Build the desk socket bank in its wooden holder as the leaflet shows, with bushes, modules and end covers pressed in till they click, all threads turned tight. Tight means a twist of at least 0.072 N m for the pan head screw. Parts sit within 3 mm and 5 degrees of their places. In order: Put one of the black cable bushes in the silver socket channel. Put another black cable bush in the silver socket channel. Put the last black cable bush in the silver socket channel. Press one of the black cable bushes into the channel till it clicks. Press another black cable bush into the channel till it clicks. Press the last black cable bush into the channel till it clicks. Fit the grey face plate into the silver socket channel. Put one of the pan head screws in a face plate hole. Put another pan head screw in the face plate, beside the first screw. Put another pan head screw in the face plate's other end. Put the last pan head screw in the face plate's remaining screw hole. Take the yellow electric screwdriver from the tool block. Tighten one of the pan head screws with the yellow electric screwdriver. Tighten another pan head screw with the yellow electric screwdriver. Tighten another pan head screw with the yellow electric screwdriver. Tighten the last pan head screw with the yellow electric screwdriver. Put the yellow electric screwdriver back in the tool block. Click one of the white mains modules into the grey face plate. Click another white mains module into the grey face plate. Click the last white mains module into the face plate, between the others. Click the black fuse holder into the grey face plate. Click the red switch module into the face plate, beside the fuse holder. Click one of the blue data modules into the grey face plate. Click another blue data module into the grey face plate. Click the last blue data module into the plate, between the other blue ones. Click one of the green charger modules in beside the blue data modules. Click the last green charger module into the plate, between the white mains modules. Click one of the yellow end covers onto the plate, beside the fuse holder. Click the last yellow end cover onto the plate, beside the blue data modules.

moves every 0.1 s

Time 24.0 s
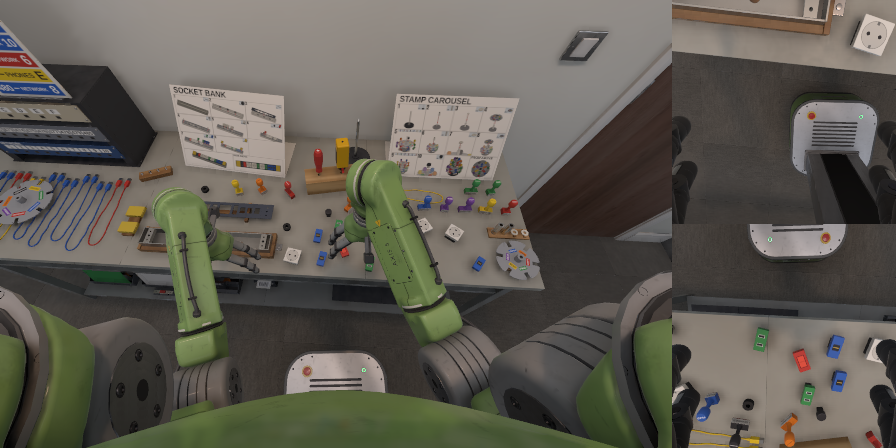C561 R519656321500600500400500498126t518426647i518574647m482574647r482426647e549615254 L434670317500600500600500502126t518574647i518426647m482426647r482574647e454626245

R500500499 L500499499
R505507506500504500500t500506500i500494500m500494500r500506500
R513518516500511500500t500512500i500489500m500489500r500511500
R521530527500518500500t500511500i500489500m500489500r500511500
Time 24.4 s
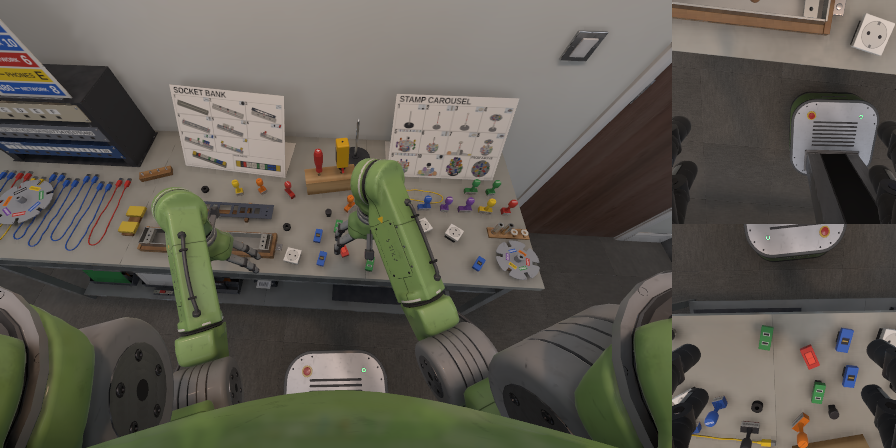C561 R522661326500600499400500508114t518435647i518565647m482565647r482435647e549618256 L434670317500600500600500502126t518574647i518426647m482426647r482574647e454626245

R526538534501523500500t500509499i500490499m500490499r500510499
R530542536501526500500t500506500i500489500m500489500r500511500
R532544535501526500500t500505500i500489500m500489500r500511500
R534545531501526500500t500505500i500488500m500488500r500512500
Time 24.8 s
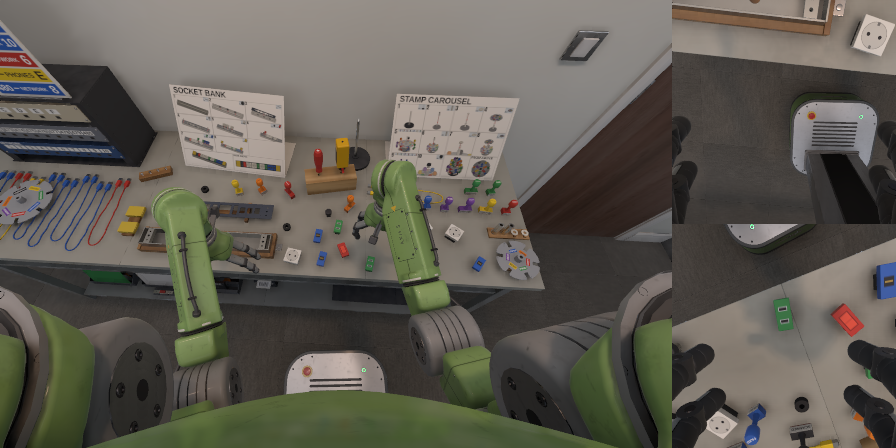C561 R535679341500600499410501543092t518444647i518552647m482552647r482448647e548627265 L434670316500600500600500502126t518574647i518426647m482426647r482574647e454626244

R535545528502526500500t500507500i500489500m500489500r500511500
R532540523502523500500t500508500i500489500m500489500r500511500
R526533517502518500500t500508500i500488500m500488500r500512500
R517521510502512500500t500509500i500488500m500488500r500512500
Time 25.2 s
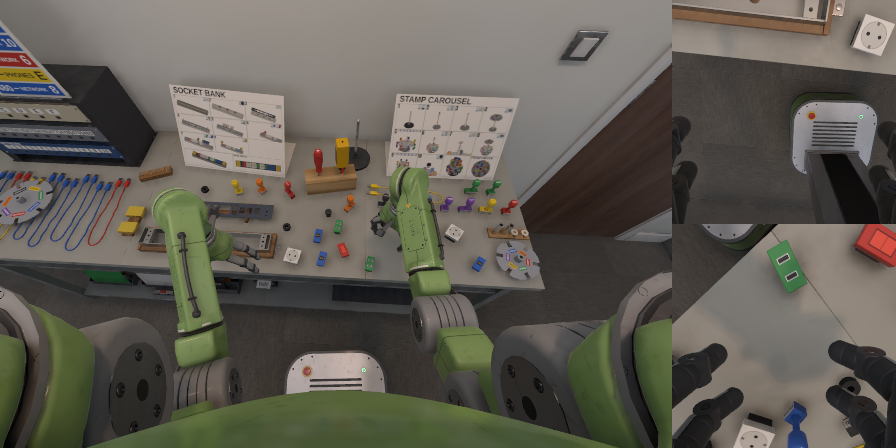C561 R546695349499600499426500568068t518454647i518538647m482538647r482462647e551631272 L433670316500600500600500502126t518574647i518426647m482426647r482574647e454626244

R508509504t500509500i500488500m500488500r500512500
R502501500501502499500t500509500i500488500m500488500r500512500
Rt500511500i500494500m500494500r500506500
Rt500512500i500494500m500494500r500506500
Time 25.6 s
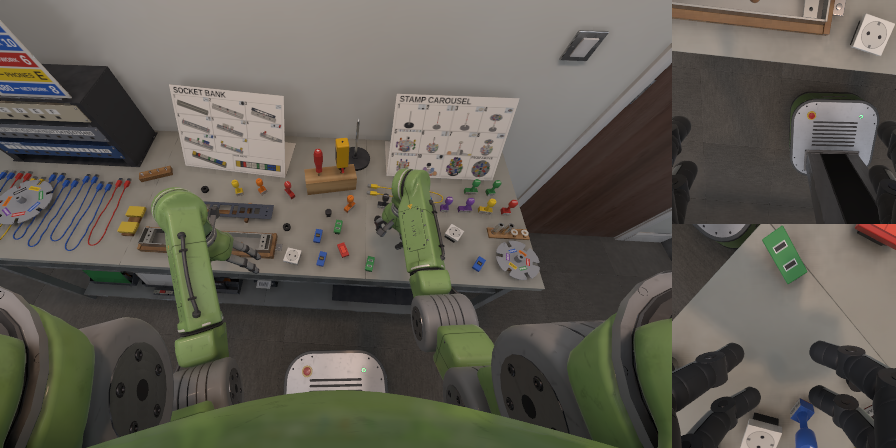C561 R548696350500600500429500570044t518467647i518526647m482526647r482474647e551632273 L434670316500600500600500502126t518574647i518426647m482426647r482574647e454626244

Rt500512500
R500500500t500505499i500490498m500490498r500510498
Rt500501500i500499500m500499500r500501500
Rt500505499i500495499m500495499r500505499
